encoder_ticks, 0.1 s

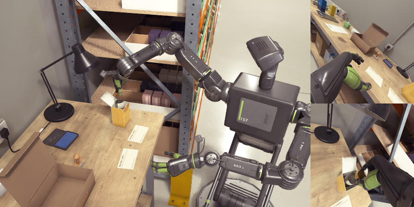R joints 5 128 -16 86 94 -98 111, 278 -653 211, 0 0 -100, -57 -82 0, 13, tips 16 27 124, 16 66 125, 6 45 63, -10 43 56, -22 41 51. L joints 76 0 -86 81 33 -24 121, 481 -293 99, -20 -91 -36, -98 21 -1, 73, tips 15 -3 125, 24 -90 126, 7 -91 125, -10 -40 66, -21 -39 59. Torso joints 370. Camera 1252 143 1045, -69 -41 -59, -51 86 -1
2106,3509,1862,3024,3122,930,3305,13,16,27,124,16,66,125,6,45,63,-10,43,56,-22,41,51,2911,2049,1072,2969,2427,1770,3425,73,15,-3,125,24,-90,126,7,-91,125,-10,-40,66,-21,-39,59,370

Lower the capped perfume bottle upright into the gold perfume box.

2114,3485,1838,3064,3103,951,3347,0,18,46,119,18,47,120,6,45,63,-11,42,56,-21,41,51,2910,2048,1072,2968,2426,1771,3424,73,15,-3,125,24,-91,126,7,-91,125,-10,-40,66,-21,-40,59,370
